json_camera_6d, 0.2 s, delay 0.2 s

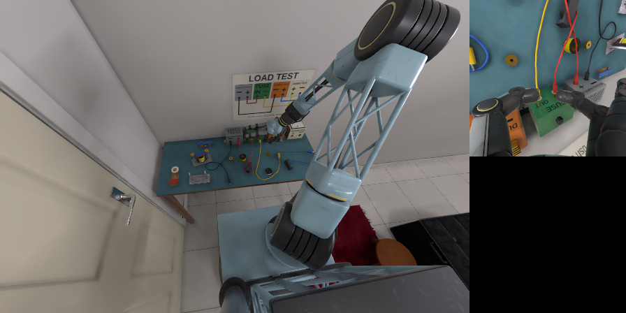R 170 -102 1001, -48 45 76, -88 -26 -40, 28, tips 0 -27 158, 30 125 157, 0 24 160, -30 125 157. Camera 1666, 0 -56 -83
{"arm": {"position": [0.170, -0.102, 1.001], "rotation": [-0.024, 0.855, -0.518, -0.879, -0.265, -0.397], "gripper": 0.028, "thumb": [0.000, -0.027, 0.158], "index": [0.030, 0.125, 0.157], "middle": [0.000, 0.024, 0.160], "ring": [-0.030, 0.125, 0.157]}}

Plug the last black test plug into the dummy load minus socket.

{"arm": {"position": [0.150, -0.084, 0.980], "rotation": [-0.367, 0.871, -0.326, -0.898, -0.423, -0.120], "gripper": 0.028, "thumb": [0.000, -0.026, 0.158], "index": [0.030, 0.124, 0.157], "middle": [0.000, 0.025, 0.159], "ring": [-0.030, 0.125, 0.156]}}
